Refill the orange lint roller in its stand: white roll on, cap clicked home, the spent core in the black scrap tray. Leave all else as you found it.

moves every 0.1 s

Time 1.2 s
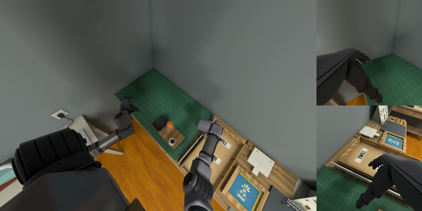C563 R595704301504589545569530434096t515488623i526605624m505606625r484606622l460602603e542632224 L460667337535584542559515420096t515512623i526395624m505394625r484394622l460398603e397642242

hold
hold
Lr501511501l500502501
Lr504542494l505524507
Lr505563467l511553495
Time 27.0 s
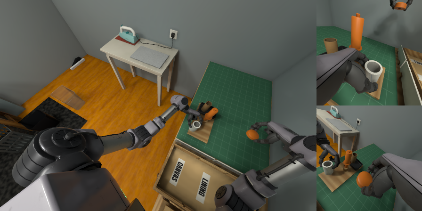C563 R619628276483599503519500598035t515518625i523571625m505564626r488543556l472540551e569625213 L567680302515568428402500479048t515485624i523422625m505423626r489460566l473463560e480642275

L500501499t500496500i500505500m500505500
Rt501525494 Lt500501500i500505500m500501500
Lt500497500i500501500m500502499
Lt500494499i500501499m500502499r500500497l500500498
Lt500493499
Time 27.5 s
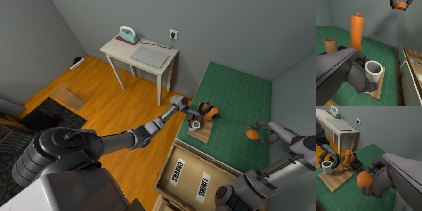C563 R619628276483599503519500598035t515518625i523571625m505564626r488543556l472540551e569625213 L567680302515568428402500479045t515485624i523425625m505425625r489460565l473463559e480642275

Lt500493500i500503500m500503500r500500497l500500497
Lr500500497
Ll500500498
Lt500495499r500499498l500499498
hold
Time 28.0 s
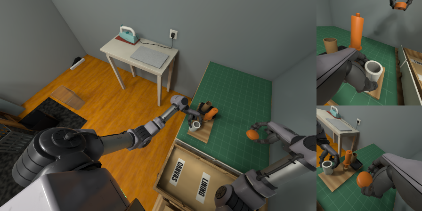C563 R619628276483599503519500598035t515518625i523571625m505564626r488543556l472540551e569625213 L567680302515568428402500479044t515484625i523425626m505425626r489460560l473462555e480642275

hold
L500490500m500503499r500499499l500499499
L500478500
L501463500
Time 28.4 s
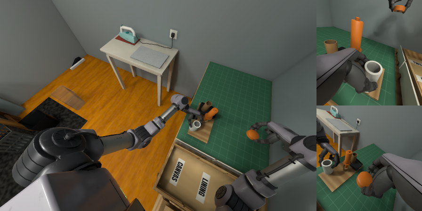C563 R619628276483599503519500598035t515518625i523571625m505564626r488543556l472540551e569625213 L567676302516568428402500479044t515484624i523425626m505425625r488458559l473461554e480642274

L500454500
L500449501
L500446501
L502445502
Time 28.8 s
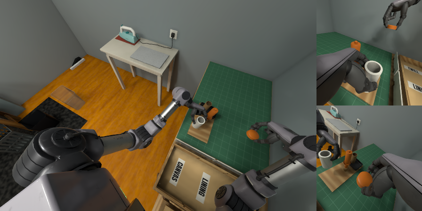C563 R619628276483599503519500598035t515518625i523571625m505564626r488543556l472540551e569625213 L567656302516568429402500479044t515484624i523425626m505425625r488458559l473461554e482641274

L505445503
L509447505
L513450508500499501500
L521456514500496501500
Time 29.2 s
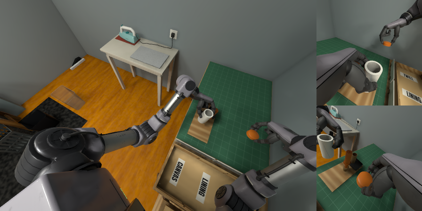C563 R619628276483599503519500598035t515518625i523571625m505564626r488543556l472540551e569625213 L570634305516568429402500478044t515484624i523425626m505425625r488458559l473461554e490635279

L529463519500492500500
L536476524499489499500
L538489525500488499500t502494499
L532502520500492500500
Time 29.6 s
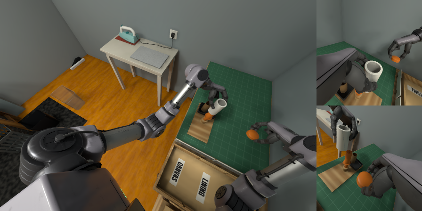C563 R619628276483599503519500598035t515518625i523571625m505564626r488543556l472540551e569625213 L584623314525568431406500466044t515484624i523425626m505425625r488458559l473461554e499624285

L523511514500496500500
L512514508
L504512503
L501508501t500495500
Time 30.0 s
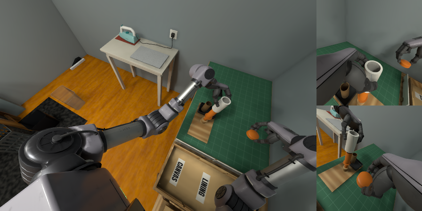C563 R619628276483599503519500598035t515518625i523571625m505564626r488543556l472540551e569625213 L591627318527568432407500463043t516484624i523425626m505425625r488458559l473461554e501620287

L501505500
hold
L500501500
hold
hold
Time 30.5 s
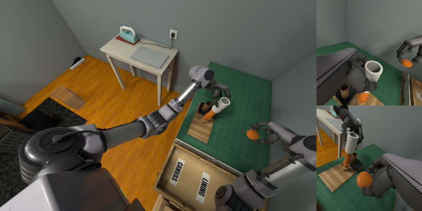C563 R619628276483599503519500598035t515518625i523571625m505564626r488543556l472540551e569625213 L591629318527568432407500463044t516484624i523425626m505425625r488458559l473461554e501621287

L499500500500500499500
L498500499500500498500
L498501498
hold
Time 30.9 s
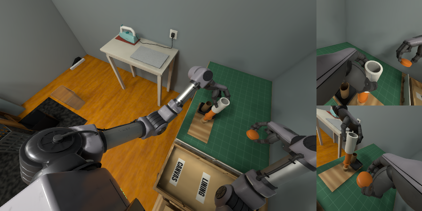C563 R619628276483599503519500598035t515518625i523571625m505564626r488543556l472540551e569625213 L590629317528567432407501463044t516484624i523425626m505425625r488458559l473461554e500622286

L500501500
L500502500
L500504500
L500505500
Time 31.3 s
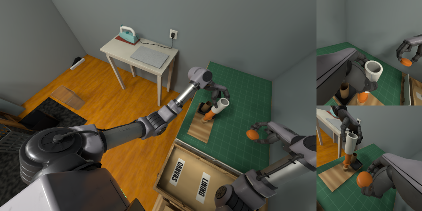C563 R619628276483599503519500598035t515518625i523571625m505564626r488543556l472540551e569625213 L590630317529567432407501463044t516484624i523425626m505425625r488458559l473461554e500622286

L500506500
L500506500
L500506500t499494499
L500506500
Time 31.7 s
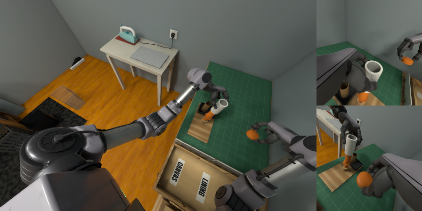C563 R619628276483599503519500598035t515518625i523571625m505564626r488543556l472540551e569625213 L590632317529567432407501463044t515484624i523425626m505425625r488458559l473461554e499623286

L500505500
hold
hold
hold
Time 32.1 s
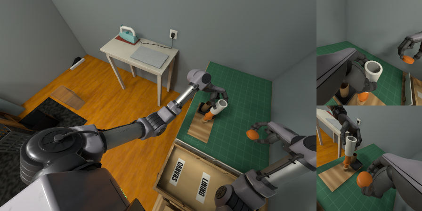C563 R619628276483599503519500598035t515518625i523571625m505564626r488543556l472540551e569625213 L590633317528567432407501463044t514484624i523425626m505425625r488458559l473461554e499623286

L500509500
L500519500t502495500
L500528500
L500531500
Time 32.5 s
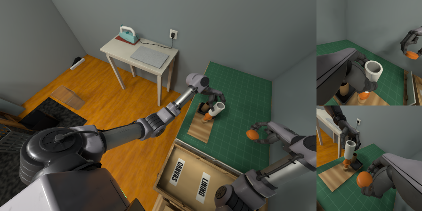C563 R619628276483599503519500598035t515518625i523571625m505564626r488543556l472540551e569625213 L590642317528567432407501463044t515484624i523425626m505425625r488458559l473461554e498625285

L500533500
L500532500
L500524500
L500516500
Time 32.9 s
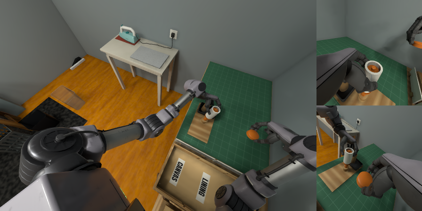C563 R619628276483599503519500598035t515518625i523571625m505564626r488543556l472540551e569625213 L590653317528567432407501463044t515484624i523425626m505425625r488458559l473461554e496626285

L500509501
L500505500
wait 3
Lt500497500i500501500m500501500
L500499500t501500500i500501500m500501500
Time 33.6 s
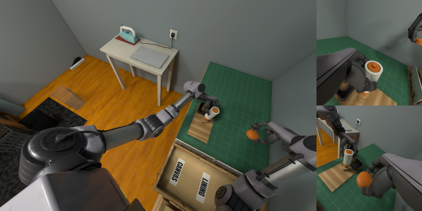C563 R619628276483599503519500598035t515518625i523571625m505564626r488543556l472540551e569625213 L590655317529567432407501463044t515484624i523425626m505425625r488458559l473461554e496627285

L500497500t500501500i500499500m500499500
R499500502 L500495501
R495501509501497500500 L499489503t500501500i500498500m500498500
R489502519501493500500 L497481506t500501500
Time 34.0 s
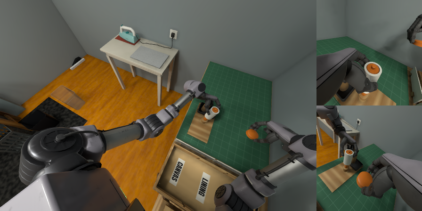C563 R618628277483598503518500598035t515518625i523571625m505564626r488543556l472540551e568624214 L590653317529567432407501463047t516486624i523424626m505424626r488458559l473461554e496626285

R481503531501488499500 L496469509t500505500i500495500m500495500
R475503540502485499500 L493460513501500500500t500507500i501491500m500492500r500501503l500501503
R472504546502483499500 L484458518503499501500t500510500i501489500m500489500r500501505l500501504
R472504547502482500500 L474464521505497503500t500510500i501489500m500489500r500501505l500501504
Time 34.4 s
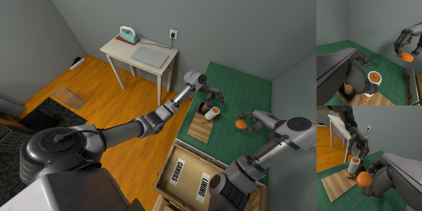C563 R609629292483599502498498600035t515518625i523571625m505564626r488543556l472540551e563620224 L587639322529569433408502462063t515493625i524414626m505415626r489459562l473462556e496625288

R471504547502481500500 L465473524509494505500t500511500i501490500m500489500r500501504l500501503
R472504545502482499500 L460482525511493507500i501492500m500492500
R476506538502482499500 L458487525512493508500
R480509532503484500500 L457486525512493507500
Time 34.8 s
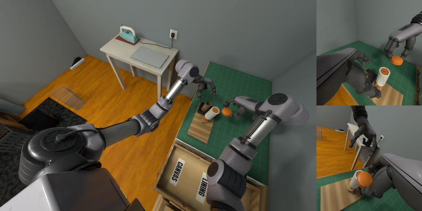C563 R598632310484599499471496596035t515518624i523571625m505564626r488543556l472540551e560608235 L571630333528580447412500453085t515504625i525403626m505404626r489460566l473463559e490628292

R486515524502490500500 L459487524511493507500
R489520518 L461488523510494507500t500499500
R493518510t503525495 L469491518508496506500
R497513505 L479494513506497504500
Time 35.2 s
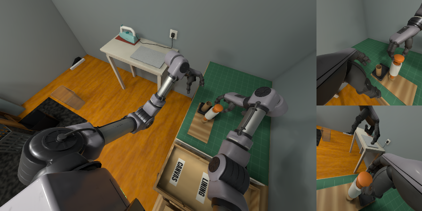C563 R592638318483599499463494593035t515518625i523571625m505564626r488543556l472540551e559603238 L556625343525589462416500446085t515503625i525403626m505404626r489460566l473463559e483629296

R501508501 L490497507
R501505500 L497499502
hold
hold
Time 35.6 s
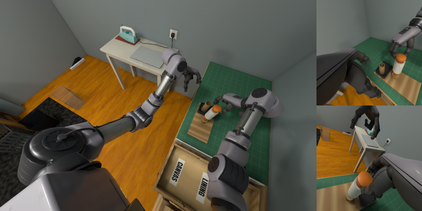C563 R593641318484599500463494593035t515517625i523571625m505564626r488543556l472540551e559603238 L553624345524590464417500444085t515503625i525403626m505404626r489460566l473463559e482629297

hold
R500500499 L500500500
R500500499501500500500
R499501499503500500500
R499502499
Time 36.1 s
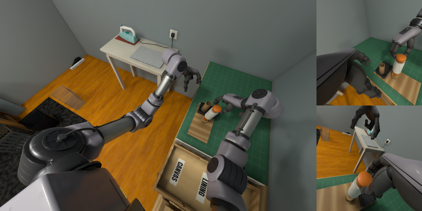C563 R592641318484599502463492593035t515517625i523571625m505564626r488543556l472540551e558605237 L553624345524590464417500444085t515503625i525403626m505404626r489460566l473463559e482629297

R500504499
R500504500
R500505500
R500505500
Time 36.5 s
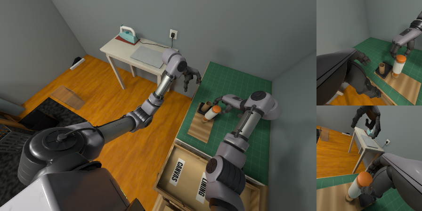C563 R592642318484599502463492593035t515517625i523571625m505564626r488543556l472540551e558606237 L553624345524590464417500444085t515503625i525403626m505404626r489460566l473463559e482629297

R500506500t501525495i500487497
R500506500
R499506500
R499500500
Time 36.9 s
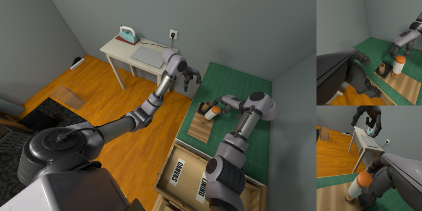C563 R593644318484599503463491593035t515517625i523571625m505564626r488543556l472540551e558607237 L553624345524590464417500444085t515503625i525403626m505404626r489460566l473463559e482629297

hold
hold
hold
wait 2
R500499500
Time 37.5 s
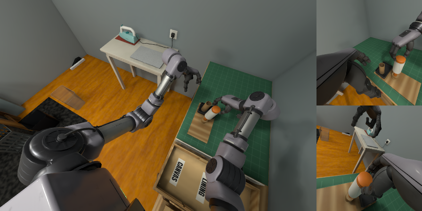C563 R592644318484599502463492593035t515517625i523571625m505564626r488543556l472540551e558606237 L553624345524590464417500444085t515503625i525403626m505404626r489460566l473463559e482629297

R500497500
R500497500
R500497500
hold
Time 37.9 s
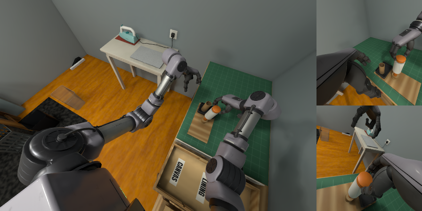C563 R592643318484599502463492593035t515517625i523571625m505564626r488543556l472540551e558606237 L553624345524590464417500444085t515503625i525403626m505404626r489460566l473463559e482629297

hold
hold
R500502500
R500504500
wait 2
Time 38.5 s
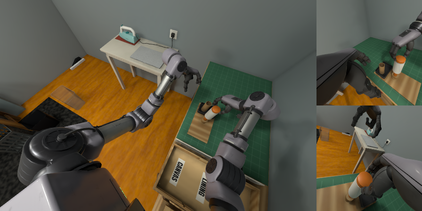C563 R592644318484599502463492593035t515517625i523571625m505564626r488543556l472540551e558606237 L553624345524590464417500444085t515503625i525403626m505404626r489460566l473463559e482629297

hold
Rt501519497i500490498m500491497
Rt500506499i500497499m500497499
R500501499t500499500i500501500m500501500
hold
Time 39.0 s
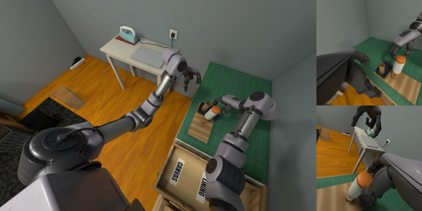C563 R592644318484599502463492593038t515516625i523572625m505565626r488543556l472540551e558607237 L553624345524590464417500444085t515503625i525403626m505404626r489460566l473463559e482629297

Ri500501500
Rt501500500i500501500m500501500
Rt500498500i500503500m500503500
Rt500495500i501506500m500509500r500499503l500499502
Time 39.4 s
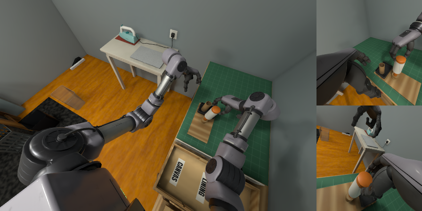C563 R592644318484599502463492593041t515514625i523574626m505567626r488543556l472540551e558607237 L553624345524590464417500444085t515503625i525403626m505404626r489460566l473463559e482629297

Rt500493500i501508500m500515500r500499505l500498505
Ri501507500m500514500r500499505l501498506
Rt500498500r500499506l500499505
Rt500501500r500499505
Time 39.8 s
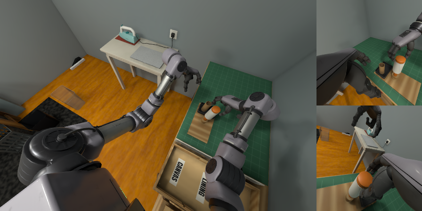C563 R592644318484599502463492593059t515508625i524583626m505583626r489541562l473538557e558607237 L553624345524590464417500444085t515503625i525403626m505404626r489460566l473463559e482629297

Rr500499504l500500502
hold
R500499500t500501500
R499495499497500500500
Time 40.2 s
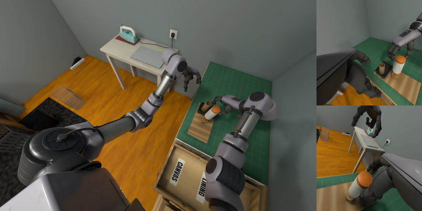C563 R592644318484599502463492593059t515510625i524583626m505583626r489540566l473538559e558607237 L553624345524590464417500444085t515503625i525403626m505404626r489460566l473463559e482629297

R497490498495500500500
R496487498494500500500
R496489497494500500500
R498493498496500500500
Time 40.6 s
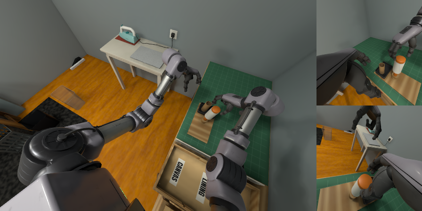C563 R591639316484598494463500593058t515510625i524583626m505583626r489540566l473538559e557604239 L553624345524590464417500444085t515503625i525403626m505404626r489460566l473463559e482629297

hold
hold
R499500501i500499500m500498500
Rt500504500i500495500m500494500
Rt500507500i499492500m500491500
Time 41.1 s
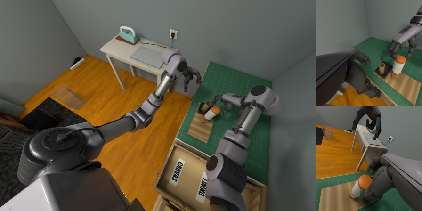C563 R591639316484598493463500593056t515511625i524582626m505581626r489540566l473538559e557603239 L553624345524590464417500444085t515503625i525403626m505404626r489460566l473463559e482629297

Rt500510500i499490500m500490500
Rt500511500i499489500m500489500
Rt500511500i499489500m500489500
Rt500511500i499489500m500489500
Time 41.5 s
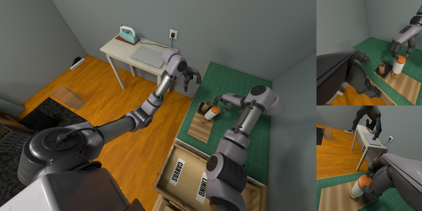C563 R591639316484598493463500593029t515523625i522568626m505567626r489540566l473538559e557603239 L553624345524590464417500444085t515503625i525403626m505404626r489460566l473463559e482629297

Rt500511499i499494499m500494499
Rt500505499i499494499m500501499
R500500500t500505500i500495500
Rt500503500
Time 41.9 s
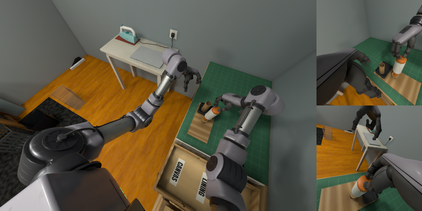C563 R591639316484598493463500593014t515533624i522559625m505564625r489540566l473538559e557603239 L553624345524590464417500444085t515503625i525403626m505404626r489460566l473463559e482629297

Rt500504500
Rt500504498i500498499m500496499
Rt500501500i500500499m500499500
Ri500501500m500497500
Rm500497501
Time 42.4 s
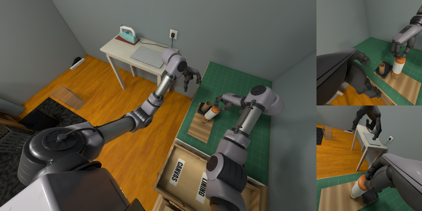C563 R591639316484598493463500593008t515536624i521557625m505563625r489540566l473538559e557603239 L553624345524590464417500444085t515503625i525403626m505404626r489460566l473463559e482629297

Rm500496500
R500502500t500502500m500499500
R500504500t501509497i500495498m500497498r500500499l500500499
R500505499t500499500i500499500m500498500r500500501l500500501
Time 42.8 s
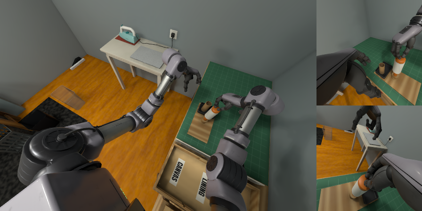C563 R591639317484598494463500593003t515539624i521557625m505558624r489540566l473538559e557603239 L553624345524590464417500444085t515503625i525403626m505404626r489460566l473463559e482629297

R500506499t500497501i500501501r500500501
R500508499m500501503l500500501
R499510499m500503503
R498512498t499496501m500504503
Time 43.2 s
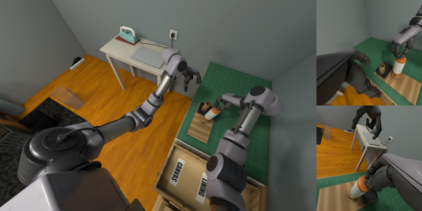C563 R591640317484599494463499593001t516539624i521556625m505554624r489540566l473538560e557603239 L553624345524590464417500444085t515503625i525403626m505404626r489460566l473463559e482629297

R498514497i500502500m500505503
R498516496t499495501m500506504
R497518495
R497520495t498494502i500502501m500507505
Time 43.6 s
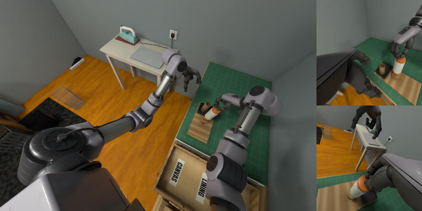C563 R591640318485599495463499593001t516539623i521557625m505554623r489540566l473538560e557603239 L553624345524590465417500444085t515503625i525403626m505404626r489460566l473463559e481630297

R496522494m500508505
R496524494t498493502m500509505
R495527493t498492502
R498502497500500500500m500510506
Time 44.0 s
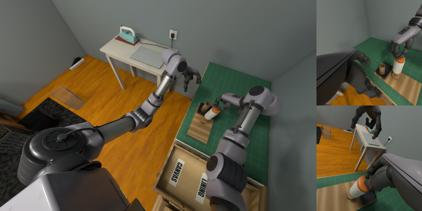C563 R592640318485599496463499593001t516539624i521557625m505554624r489540566l473538560e557603239 L553624345524590465417500444085t515503625i525403626m505404626r489460566l473463559e481630297

Rt497491502m500511506
R497503498 L498501498
R499505499499500501500t500502500i500499500
Rt502505499m500506502
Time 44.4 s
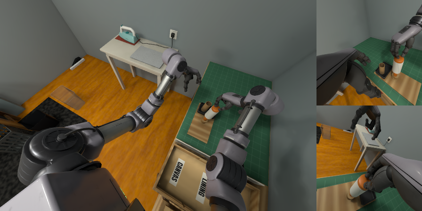C563 R591639318486599496463498593012t513532626i521559626m505559627r489540566l473538560e557603239 L553624345524590464417500444085t515503625i525403626m505404626r489460566l473463559e482629297

Rm500505502
hold
R499500499m500504502
R499495498m500503502
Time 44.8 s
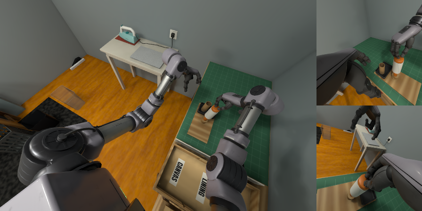C563 R591639318485599496463499593008t515536625i521558626m505561627r489540566l473538560e557603239 L553624345524590464417500444085t515503625i525403626m505404626r489460566l473463559e482629297

R499490499m500502501
R500487500m500497498
R500491501m500495497
R500497500
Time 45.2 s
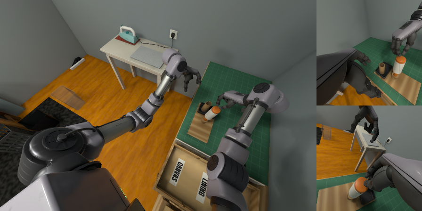C563 R591635318485599495463499593008t515536625i521558626m505560627r489540566l473538560e558601240 L553624345524590464417500444085t515503625i525403626m505404626r489460566l473463559e482629297

Rm500497499
hold
Rt500499500i500501500m500501500
R500501500t500495500i500505500m500505500
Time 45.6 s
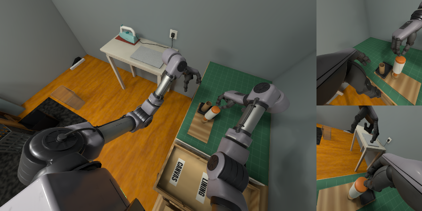C563 R591635318485599495463499593006t515536624i521558626m505558626r489540566l473538560e558601240 L553624345524590464417500444085t515503625i525403626m505404626r489460566l473463559e482629297

Rt500492500i501508500m500508500
Rt500490500i501510500m500510500
R500500500t500489500i501511500m500511500
R500498500t500489500i501511500m500511500
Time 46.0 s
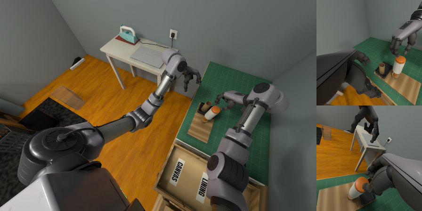C563 R591635318485599495463499593029t515525625i522569626m505569626r489540566l473538560e558601240 L553624345524590464417500444085t515503625i525403626m505404626r489460566l473463559e482629297

R500496500t500489500i501511500m500511500
R500489500t500489500i501511500m500511500
R500480498t500488500i501510500m500511500
R505470491t500488500i501510500m500510500
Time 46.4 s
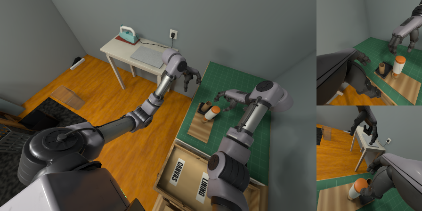C563 R591630317485599495463499593057t515511625i524583626m505583626r489540566l473538560e558600240 L553624345524590464417500444085t515503625i525403626m505404626r489460566l473463559e482629297

R510465483500502501500t500489500i501510500m500510500
R516474476500510504500t500489500i501510500m500510500
R520488471500519507500
R524499463500523509500
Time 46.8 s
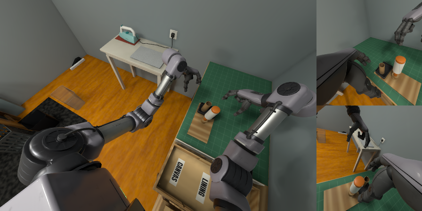C563 R597620309480598498476497597083t515497625i525595626m505596626r489540566l473538560e561605236 L553624345524590464417500444085t515503625i525403626m505404626r489460566l473463559e482629297

R529500456500524509500
R531501453500523509500
R531501452500523509500
R530501454500522509500
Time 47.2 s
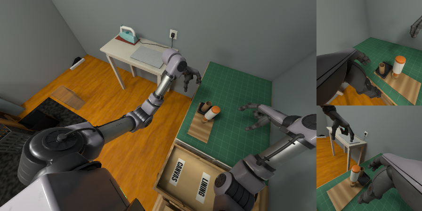C563 R609620290469595508511496599085t515496625i525596626m505596626r489540566l473538560e568618222 L553624345524590464417500444085t515503625i525403626m505404626r489460566l473463559e482629297

R527500458500521508500
R522500466500517507500
R515500477500512505500
R508500488
